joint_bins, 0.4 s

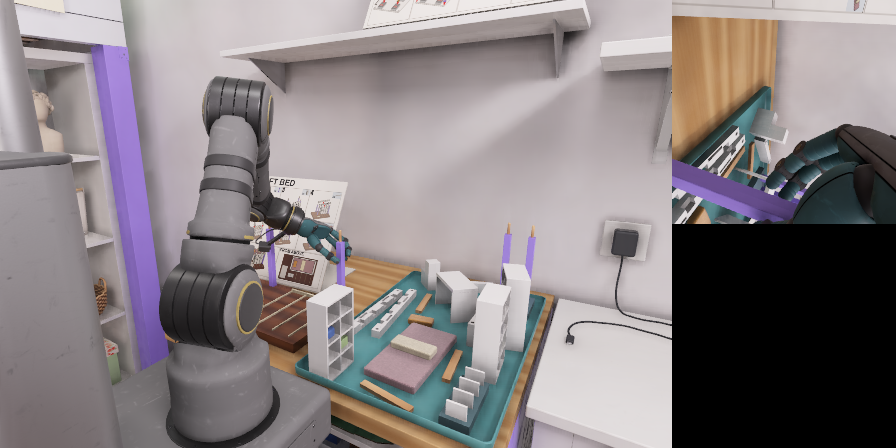R joints -16 20 21 113 -77 72 66, 465 68 137, -2 -78 -62, 100 -5 3, 24, tips 12 21 105, 21 57 105, 5 58 105. Torso joints 490. Base. Camera -252 -389 438, 81 53 -26, 54 -84 -2

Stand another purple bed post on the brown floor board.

125 128 130 123 132 133 124 79 128 128 128 128 128 128 128 128 128 128 128 128 128
